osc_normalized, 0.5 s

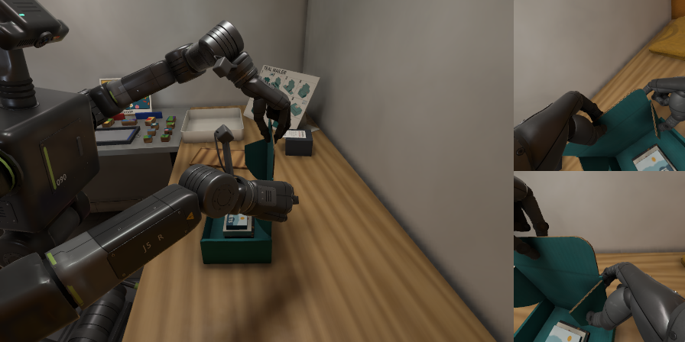R 599 -100 175, -1 71 -70, 100 1 0, 45, tips 14 11 124, 23 72 125, 6 71 125, -10 40 66, -22 39 60. L 602 -4 281, 1 -1 -100, -100 8 -1, 0, tips 16 -40 124, 23 -53 126, 8 -52 124, -10 -43 56, -22 -41 51. Base. Camera 573 -594 539, -1 86 -51, 100 0 -1

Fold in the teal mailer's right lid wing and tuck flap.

[0.000, 0.022, -0.005, 0.000, 0.000, 0.000, 0.24, 0.000, 0.000, 0.000, 0.000, -0.044, 0.000, 0.000, -0.049, 0.000, 0.000, 0.000, 0.000, 0.000, 0.000, 0.000, 0.000, 0.000, 0.000, 0.000, 0.000, 0.000, 0.99, 0.000, 0.000, 0.000, 0.000, 0.000, 0.000, 0.000, 0.000, 0.000, 0.000, 0.000, 0.000, 0.000, 0.000, 0.000, 0.000, 0.000, 0.000]
